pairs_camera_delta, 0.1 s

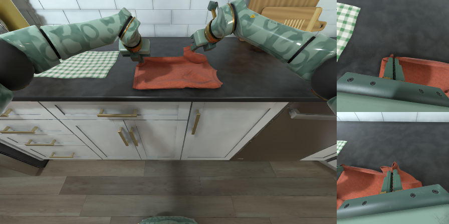R 115 -288 566, -32 -8 94, 89 -35 28, 4. L -127 -242 586, 0 5 100, 100 0 0, 4. Base. Head 0 50. Camera 508, 0 -64 -77

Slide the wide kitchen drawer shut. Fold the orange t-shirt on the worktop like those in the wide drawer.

R: position x=-1 y=+7 z=-5 rotation rx=+3.5 ry=-2.2 rz=+0.5 grip=+2 | L: position x=-1 y=+3 z=-2 rotation rx=+3.0 ry=+1.0 rz=+0.9 grip=+2 | base forward=+0 left=+0 turn_left=+0.0
